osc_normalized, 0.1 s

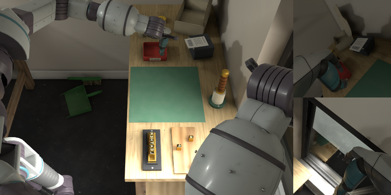R 756 -277 590, 0 0 -100, 100 0 0, 119, tips 21 -14 152, 30 130 154, 6 130 155. L 652 564 114, -1 -1 -100, -44 -90 1, 16, tips 22 -33 153, 23 -83 155, 9 -54 92. Base. Camera 344 -610 1244, 12 61 -78, 98 -18 1

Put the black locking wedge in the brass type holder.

[0.000, 0.000, 0.000, 0.000, 0.000, 0.000, -1.00, 0.000, 0.000, 0.000, 0.000, 0.000, 0.000, 0.000, 0.000, 0.000, 0.052, 0.165, -0.002, -0.001, 0.000, 0.087, 0.73, 0.000, 0.000, 0.000, 0.000, 0.000, 0.000, 0.000, 0.000, 0.000, 0.000, 0.000, 0.000]
